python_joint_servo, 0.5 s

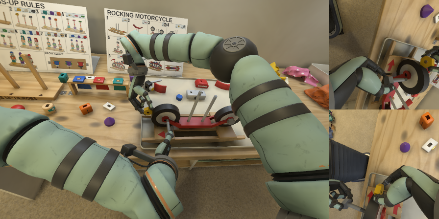R joints 117 42 -107 60 -85 124 134, 525 -147 116, -84 -34 -41, 20 52 -83, 12, tips 14 22 104, 13 56 105, 5 37 53. L joints 116 15 -91 121 60 -93 -52, 410 -178 107, 73 -69 -1, -3 -4 100, 9, tips 14 -24 104, 13 -55 105, 6 -38 53. Torso joints 116. Base. Head -25 31. Camera 237 -38 455, 58 -36 -73, -40 -91 13
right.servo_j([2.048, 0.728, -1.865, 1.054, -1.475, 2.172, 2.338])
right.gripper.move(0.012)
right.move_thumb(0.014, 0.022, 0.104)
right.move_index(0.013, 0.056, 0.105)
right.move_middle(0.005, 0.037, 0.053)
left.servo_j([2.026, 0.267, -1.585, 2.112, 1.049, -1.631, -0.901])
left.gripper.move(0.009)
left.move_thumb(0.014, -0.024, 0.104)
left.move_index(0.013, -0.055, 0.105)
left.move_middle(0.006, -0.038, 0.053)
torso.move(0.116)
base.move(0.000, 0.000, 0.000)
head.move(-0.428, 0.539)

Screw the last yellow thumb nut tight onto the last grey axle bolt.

right.servo_j([2.048, 0.724, -1.868, 1.046, -1.476, 2.176, 2.331])
right.gripper.move(0.000)
right.move_thumb(0.014, 0.036, 0.100)
right.move_index(0.015, 0.041, 0.101)
left.servo_j([2.023, 0.274, -1.588, 2.115, 1.032, -1.621, -0.913])
left.gripper.move(0.000)
left.move_thumb(0.015, -0.037, 0.100)
left.move_index(0.015, -0.042, 0.101)
left.move_middle(0.006, -0.038, 0.052)
head.move(-0.426, 0.539)
